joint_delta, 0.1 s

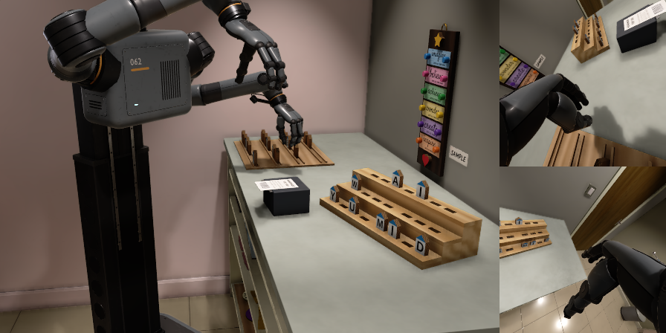R joints 91 54 -52 105 -108 97 -114, 505 -20 1240, 0 0 -100, 100 0 0, 96, tips 17 -13 122, 29 106 123, 6 107 125, -18 107 121. L joints -52 18 50 134 73 -72 -34, 197 529 934, 1 1 -100, -100 4 -1, 21, tips 16 -28 124, 25 -65 125, 6 -65 125, -13 -40 67. Torso joints 712. Base. Camera 1214 -901 1400, -61 73 -30, 77 64 -1

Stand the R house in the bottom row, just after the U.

R500500500500500500500500t500500500 L508405549499412506591501t500500500i500500500m500501500r500500499 B500500500
